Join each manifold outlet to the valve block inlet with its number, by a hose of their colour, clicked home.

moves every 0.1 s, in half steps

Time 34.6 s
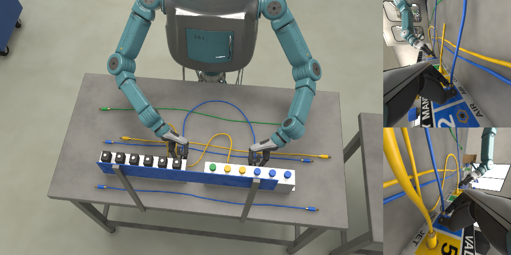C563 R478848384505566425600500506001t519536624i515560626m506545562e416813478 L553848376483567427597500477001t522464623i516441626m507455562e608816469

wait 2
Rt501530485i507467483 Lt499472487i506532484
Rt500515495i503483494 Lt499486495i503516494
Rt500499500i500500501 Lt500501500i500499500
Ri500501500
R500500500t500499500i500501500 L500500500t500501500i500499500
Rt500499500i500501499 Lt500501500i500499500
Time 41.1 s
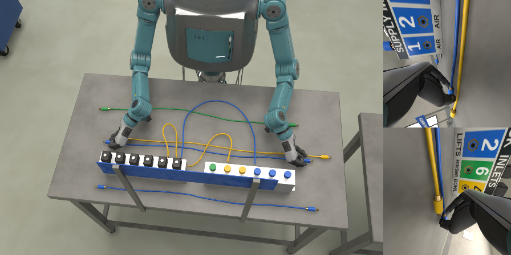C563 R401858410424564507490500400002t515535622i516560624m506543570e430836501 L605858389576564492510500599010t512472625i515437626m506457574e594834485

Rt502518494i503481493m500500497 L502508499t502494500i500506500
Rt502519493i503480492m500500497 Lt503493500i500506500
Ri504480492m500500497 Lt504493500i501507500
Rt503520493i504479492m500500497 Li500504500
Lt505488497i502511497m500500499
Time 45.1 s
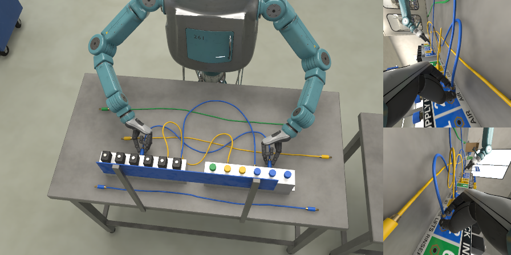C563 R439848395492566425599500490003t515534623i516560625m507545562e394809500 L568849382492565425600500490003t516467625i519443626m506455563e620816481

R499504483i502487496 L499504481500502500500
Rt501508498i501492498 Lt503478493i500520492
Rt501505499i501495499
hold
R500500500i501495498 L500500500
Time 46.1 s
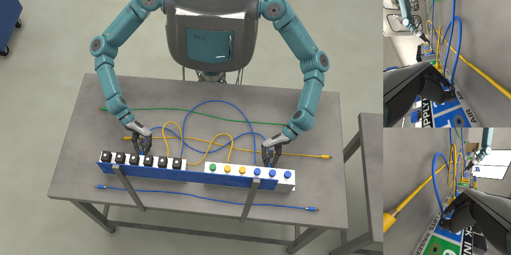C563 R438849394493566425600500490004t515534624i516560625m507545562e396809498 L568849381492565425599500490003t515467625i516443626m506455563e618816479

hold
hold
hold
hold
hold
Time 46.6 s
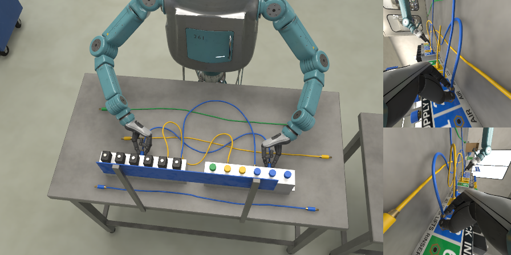C563 R439849394493566425600500490004t515534624i516560625m507545562e396809498 L568849381492565425599500490003t513467625i516443626m506455563e618816479

hold
hold
Lt503479493
hold
hold
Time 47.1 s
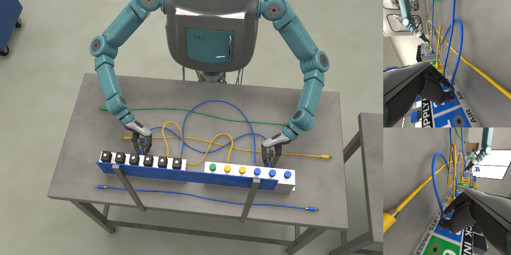C563 R439849394493566425600500490004t515534624i516560625m507545562e396809498 L568849381492565425599500490003t511466625i516443626m506455563e618816479

R498500499 L496496499
R495500496 L493492496
R495500494
R498500493 L497498495
R500500492 L498500491
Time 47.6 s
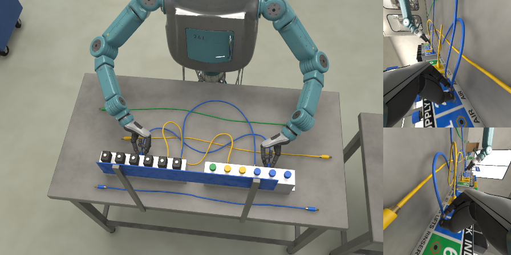C563 R438849393493566425600500490004t515534624i516560625m507545562e396809497 L567848380492565425599500490003t510466625i516443626m506455563e617816478

R501500490 L499500487
R500500492 L498500491
hold
hold
Rt502508498i501493498
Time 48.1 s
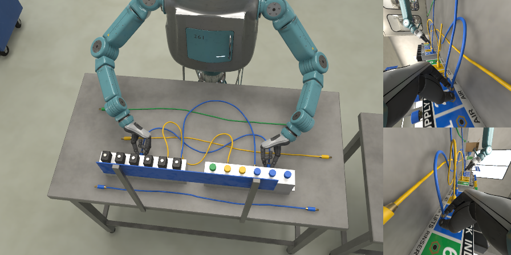C563 R438849392493566425600500490004t515534624i516560625m507545562e397809496 L567848379492566425599500489003t511466625i516443626m506455563e616816477

Rt502510498i501492498
Rt502511497i501491497 L500500494
Rt500507498i500493498 L501500502t503480493
Rt501508497i501491497 L502500507
Rt500510497i501490497 L503502505
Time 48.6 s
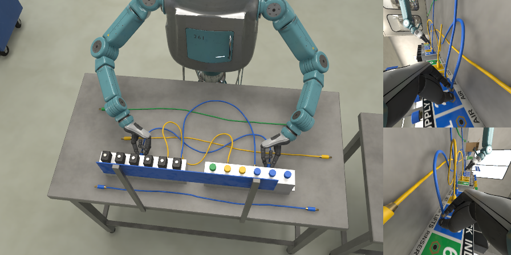C563 R438849392493566425600500491004t516534624i516560625m507545562e397809496 L567848380492565425599500489002t509466625i516443626m506455563e617816478

Rt501512496i502488496 L504502501
Rt501514496i502487496
Rt501516495i502485495 L501502496
L500502492
L499500489
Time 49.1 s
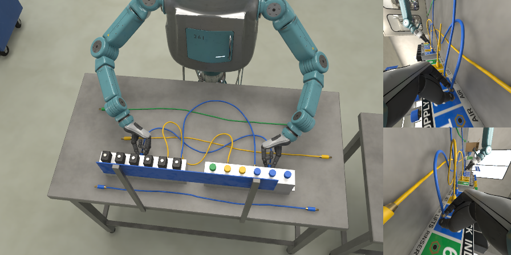C563 R438849392493566425600500491003t516535624i516560625m507545562e397809496 L567849379492565425599500490002t509466625i516443626m506455563e617816478

L498500491
hold
hold
L499500498
Rt502523491i504477491m500500501 L497502497498496499500t507472489i505527487m500500501
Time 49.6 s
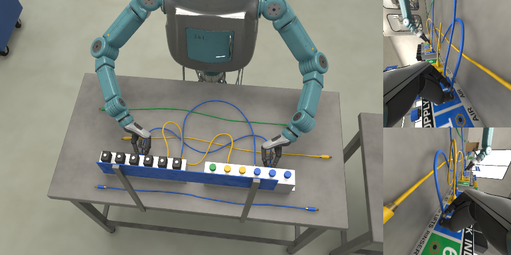C563 R438849392493566425600500490003t516535624i516560625m507545562e397809496 L567848379492565425599500490002t509467625i516444626m506455563e616816477

R500502492498502499500t503531485i506470485 L493504494494486500500t509463483i507535480
R500500485496502501500i506469484 L493504490492484500500
R498498479498496501500t503532485i505469484 L495500480494494500500i507535480
R495498474498492499500 L499500475498504501500m500500499
R494498471500492500500m500500499 L499498473499508502500
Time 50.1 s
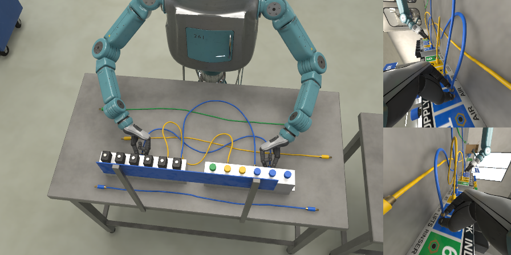C563 R438849390495565424600500494002t518536624i517560625m507545563e398810494 L567849377496563422600500495002t509466625i517445626m506455563e615817478

R492496471498492499500 L501496469498508499500
R491498466498492499500 L502498465498508499500t510462482
R491500466498494501500 L506512473502508499500t509474487i505527484
R494500471498498501500 L516514480t509487494i504517490
R495502476 Li503517490m500501501
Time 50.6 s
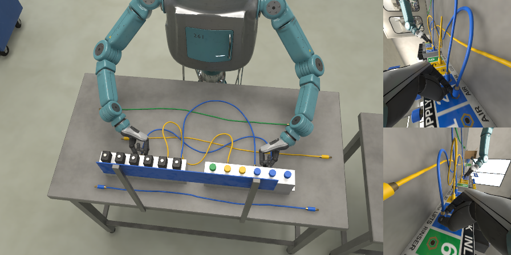C563 R437848388500565424600500500000t520538623i517561625m507545562e400810491 L564847374490562422599501488000t509447618i518456621m506455562e612816473

Lt509488494
hold
R502504492502500501500 L502506492502500501500
hold
R503504490500500500500 Lt508489494i504515492
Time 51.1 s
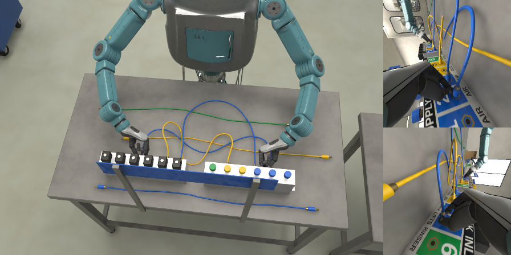C563 R437848388501566425600500501001t520537623i516561625m507545562e400810491 L564847373489563423599502488000t509448618i519458621m506455563e612816473

Lt507493497i503510496m500500501
Lt506498499i503505499m500500502
Lt505502501i502501501
L507510498t504504501i501499501m500500502
L508514509t501512503i497491503m500501505
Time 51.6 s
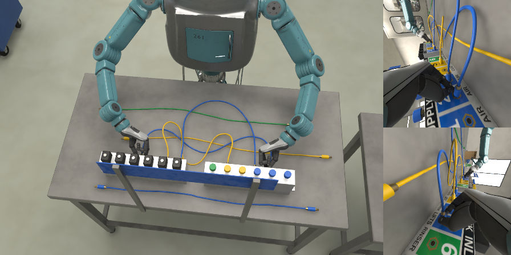C563 R437848388501566424600500501001t520537623i516561625m507545562e400810491 L564846374490562422599502488000t511452619i521457623m506455565e612816473

L507512510t501518503i497480504m500502508
Lt502519503i498478504m500501508
Li498480502
Lt504511502i499489500
L501504498500500500500t505506502i499496498
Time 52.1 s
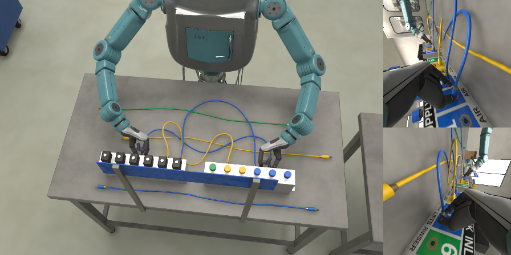C563 R437848388501566425600500501001t520537623i516561625m507545562e400810491 L565847375490562423599501488012t512473623i518434627m506457574e613817475

Lt505504502i499499499
L504504501t504501502i498500500
L510510507501498498500t503499501i498500499
L516514517t502497500
L516514525499498498500t498497499
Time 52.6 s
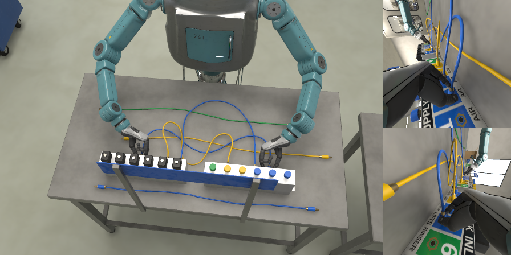C563 R437848388501566425600500501001t520537623i516561625m507545562e400810491 L567849378491562422599500489013t517474625i516435625m506457574e615817477

L510510522i499500500
Lt498498500
hold
hold
L501502498
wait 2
L501504496
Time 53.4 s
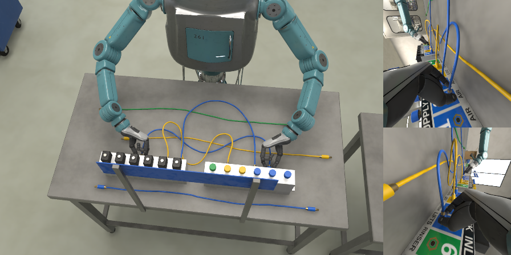C563 R437848388501566425600500501001t520537623i516561625m507545562e400810491 L568850380492562422599500490011t515472625i515435626m506457574e617817480

hold
hold
Lt500499500i500501500
L498502501t500495500i501506500
L497502503t500495500
Rt501530485 L499502504t500495500i501506500
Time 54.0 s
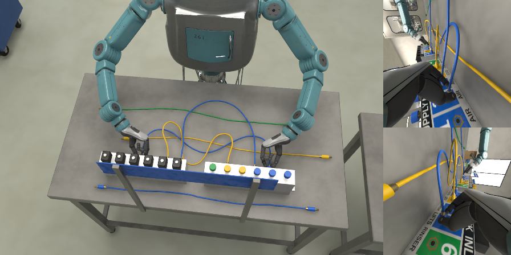C563 R437848388501566425600500501001t520537623i516561625m507545562e400810491 L568850381492562422599500490005t515468625i516439626m506457574e617817481

Lt500495500i500506500
Lt500495500i500506500
Lt500495500i501506500
Lt500497499i501504499
Lt500492497i501509496m500500498
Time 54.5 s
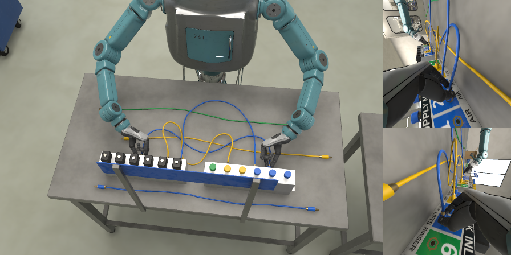C563 R437848388501566425600500501001t520537623i516561625m507545562e400810491 L568850381492562422599500490000t516464625i516444627m506457574e618817481

Lt501487495i502514494m500500497
Lt501481494i503519493m500500497
L497498495t501485495i502514495m500500497
L496496493t500492498i501507498m500500497
L496496486t500490497i501508497m500500497
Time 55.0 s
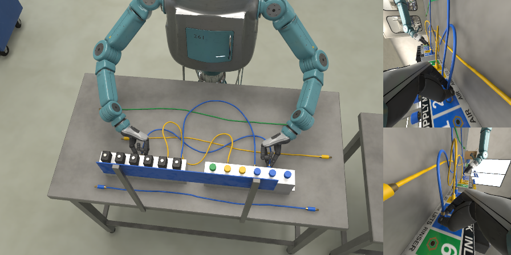C563 R437848388501566424600500501001t520537623i516561625m507545562e400810491 L568850381492562422599500490000t516460624i517450625m506457570e617817481

L497496480t501488496i502510496m500500497
L498496477500498500500t500486495i502511495m500500497
L501494473t500485495i502512495m500500497
Lt500484494i502512494m500500497
Lt500484494i502512494
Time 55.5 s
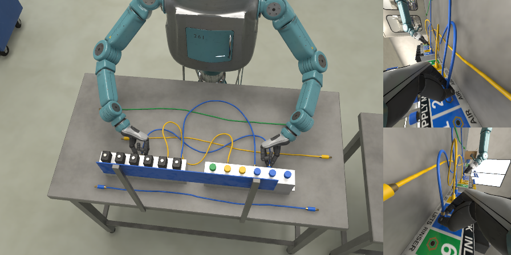C563 R437848388500565424600500501001t520537623i516561625m507545562e400810491 L567850380492563423599500490000t517459624i518453624m507456565e616817479

Lm500499498
hold
L499496483m500499499
hold
L499496489t497487495i498513494
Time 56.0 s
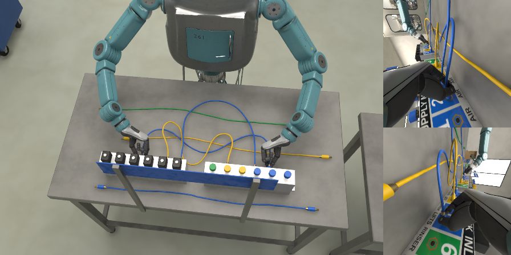C563 R437848388500566424600500501001t520537623i516560625m507545562e400810491 L568850379493563423600499490000t520458624i521451625m506455563e616817478

L500500500t496496498i497506497m500501504
L501502504t495508500i494493500m500500506
Lt496514501i493484501m500502508
L500500500t497513501i497485501m500501507
R501504490 Li497488500m500500505
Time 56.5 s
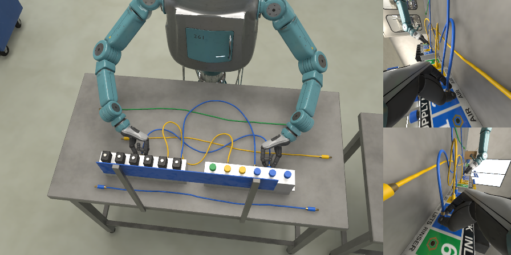C563 R437848388501566425600500501001t520537623i516561625m507545562e400810491 L568850379493562422600500490007t516469624i517438625m506457572e616817479

Lt499503500i498495500m500500502
Li499499500m500499501
L501502498t500499500
L500500500
L501500502
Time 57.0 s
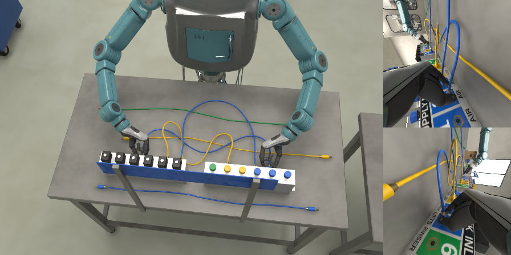C563 R437848388501566425600500501001t520537623i516561625m507545562e400810491 L568850380493562422600500490012t515472625i515434625m507456574e617817480

L501500504
L501498504
hold
L501502498
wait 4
L499502496
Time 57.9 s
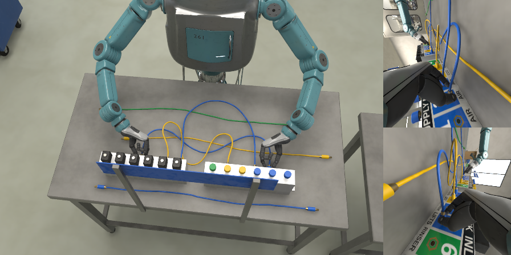C563 R437848388501566425600500501001t520537623i516561625m507545562e400810491 L568850381493562422600500490011t515471625i515434625m507456574e618817481

hold
L499502498
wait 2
L502502499t500498500i500502500
L506502502t500494500i500505500
hold
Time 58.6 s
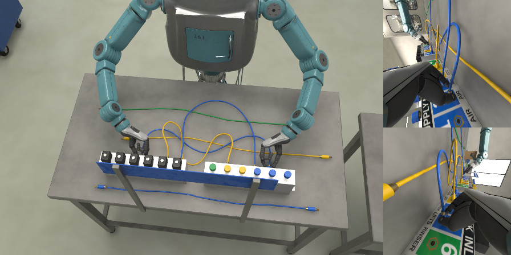C563 R437848388501566425600500501001t520537623i516561625m507545562e400810491 L568850381493562422600500490008t515469625i515436626m507456574e618817481

Lt500495500i500505500
Lt500495500i501505500
Lt500495500i501505500
Lt500495500i501506500
Lt500497499i500504499
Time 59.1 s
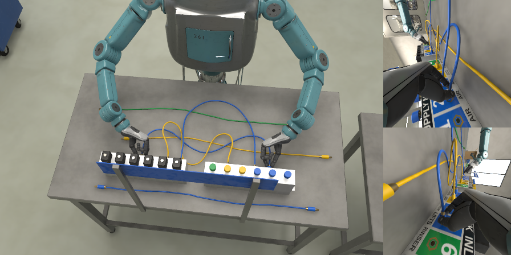C563 R437848388501566425600500501001t520537623i516561625m507545562e400810491 L568850381493562422600500490000t515463625i516442626m507456574e618817481

Lt501492497i501508497m500500498
Lt502483494i503517494m500500497
L497502495t502481493i503518493m500500497
L496500493m500500497
L498498487t502480493i503518493m500500497
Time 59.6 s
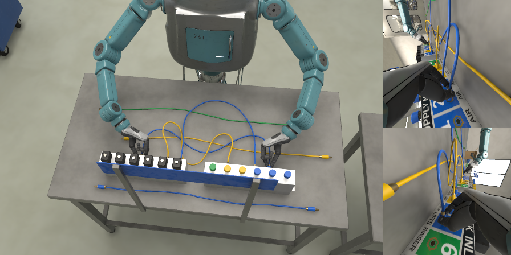C563 R437848388501566424600500501001t520537623i516561625m507545562e400810491 L568850381493562422600500490000t515462625i516445626m507456571e618817481

L499498481m500500497
L500498477m500500497
L499498475m500500497
L499496475
Lm500500497
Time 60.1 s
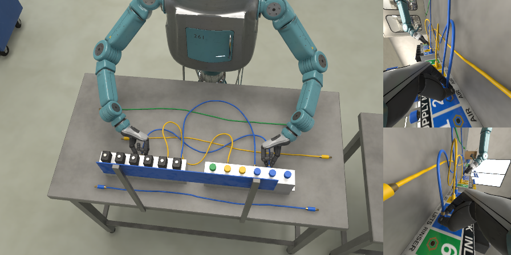C563 R437848388501566424600500501001t520537623i516561625m507545562e400810491 L567850379492563423599499490000t518458624i518448625m507456566e616817479

Lm500500497
L502494484m500499498
Lt498485494m500499499
L502498492t497492496i500508496m500500502
L501502498t497504499i498496499m500501507
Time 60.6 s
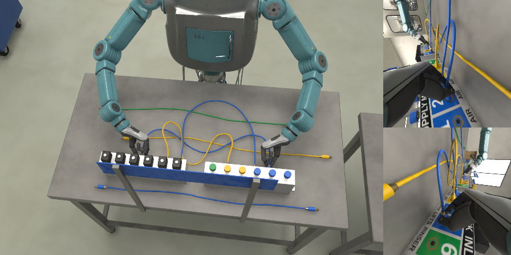C563 R437848388501566424600500501001t520537623i516561625m507545562e400810491 L567850380492563423599499490000t518458624i517448625m507455564e616817479

L501502498t497513500i498488500m500500508
Lt497513501i498487501m500501507
Lt498511501i499488501m500500505
Li499495501
Lt500501500i500499500
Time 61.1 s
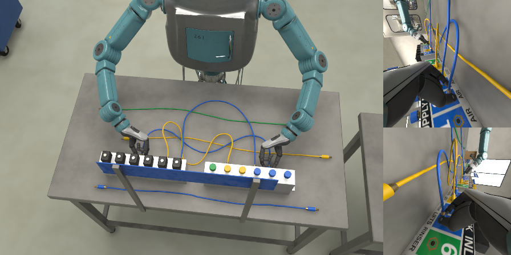C563 R437848388501566425600500501001t520537623i516561625m507545562e400810491 L568850380493562422600500490013t515472624i515433625m507456574e616817479

Li500501500
L500502500
L499500502
L501498502
Rt500531484 L501498502
hold
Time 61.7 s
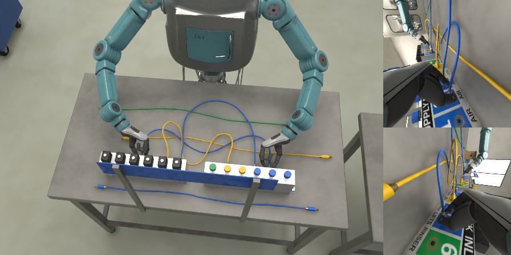C563 R437848388501566425600500501001t520537623i516561625m507545562e400810491 L568849381493562422600500490012t515472624i515434625m507456574e617817480

hold
hold
L501502498t500496500i500504500
L500502500
Lt500496500i500504500
Lt500496500i501504500
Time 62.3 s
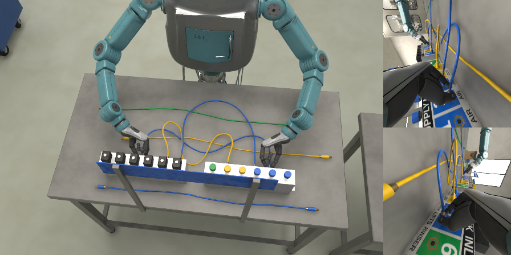C563 R437848388501566425600500501001t520537623i516561625m507545562e400810491 L568849381493562422600500490005t515468624i515439625m507456574e618817481

Lt500496500i501504500
L501502498t500496500i501504500
Lt500496500i500504500
Lt500501500i500504500
Lt500499500i500501500
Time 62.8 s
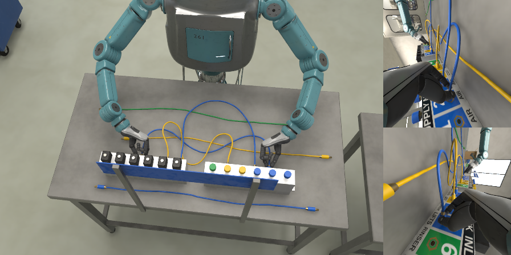C563 R437848388501566425600500501001t520537623i516561625m507545562e400810491 L568849381493562422600500490001t515465625i516443626m507456574e618817481

Lt500493498i501506498m500500499
L499500496t501487496i502510496m500500497
L498500491t501483494i502515494
L498500487m500500497
L499498481t501483494i502515494m500500497
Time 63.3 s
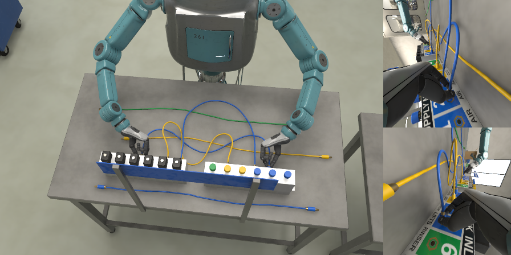C563 R437848388501565424600500501001t520537623i516561625m507545562e400810491 L567850381493563422600500490000t516463624i516445625m507456571e617817480

L500496477m500500497
L499496473m500500497
Lm500500497
hold
Lm500500497
hold
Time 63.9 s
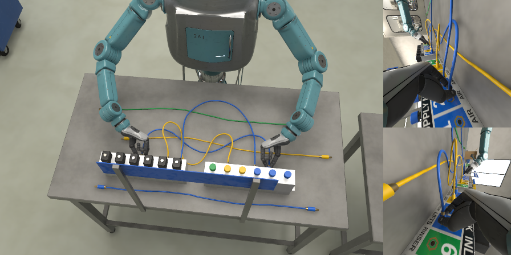C563 R437848388501565424600500501001t520537623i516561625m507545562e400810491 L567849380492563423599500490000t518463624i516446625m507456565e616817479

Lm500500497
L505496476
L503494474
L503492470
L504492464
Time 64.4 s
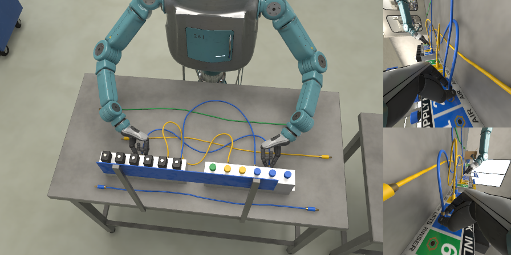C563 R437848388501565424600500501001t520537623i516561625m507545562e400810491 L567849379492564423599500489000t519463624i516446624m507456563e616817478

L505492462
L504490464
hold
L506488464
hold
hold
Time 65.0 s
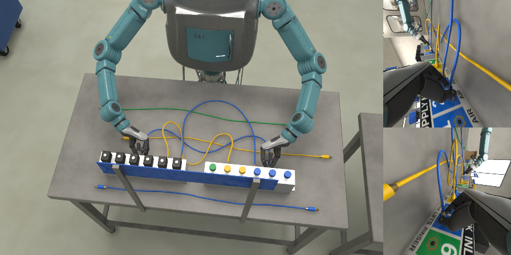C563 R437848388501565424600500501001t520537623i516561625m507545562e400810491 L567850378492564424599500489000t520463624i517447624m507456563e615817477

R502504492 L504496485
L501500502
R501504496 L500502506
R502504499 L498500506
L499498504t499488496i501509497m500499499
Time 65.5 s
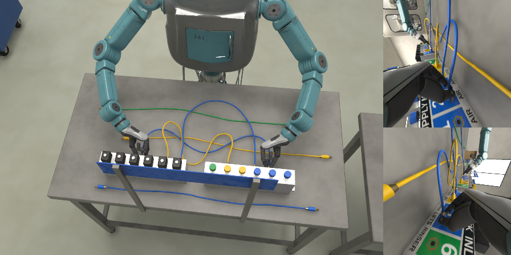C563 R437848388500565424600500500001t520537623i516561625m507545562e399810492 L567850379493562422600499490000t516463624i517447624m507456563e616817479

Lt499490497i501507498
Lt500488496i502509497
Lt500486495i502511495
R500500500 Lt500484495i502513495
hold
hold
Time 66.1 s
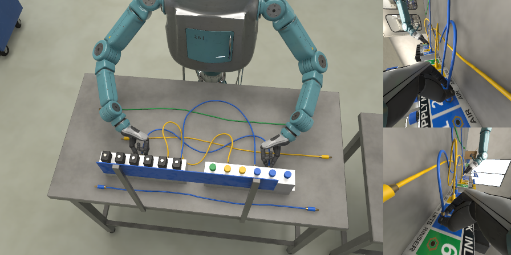C563 R437848389500565424600500500001t520537623i516561625m507545562e399810492 L567850380493563422600500490000t516461624i517449624m507455562e617818480

hold
R500500500 Lt500485494i502512495
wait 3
Rt500530485i505469485
Rt499515495i502484495 Lt500488495i502508496m500501502
Rt500499500i499500500 Lt499499498i500498499m500502504
Ri500501500 Lt499510500i499487501m499500507
Rt500499500i500501500 Lt498513501i498484502m499501507
Rt500499500i500502500 Lt498512500i498485501
